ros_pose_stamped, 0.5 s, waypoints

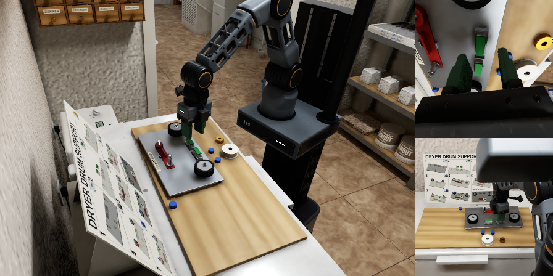R 510 -1 90, 3 0 -100, -100 -2 -3, 41. Camera 1056 629 657, -57 -58 -58, -74 67 6
pose: {position: {x: 0.5101, y: -0.0007, z: 0.0897}, orientation: {x: -0.712, y: 0.702, z: -0.012, w: 0.010}}
gripper: {position: 0.0414}

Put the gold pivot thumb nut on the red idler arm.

pose: {position: {x: 0.4037, y: 0.0202, z: 0.0720}, orientation: {x: -0.809, y: 0.587, z: -0.002, w: 0.000}}
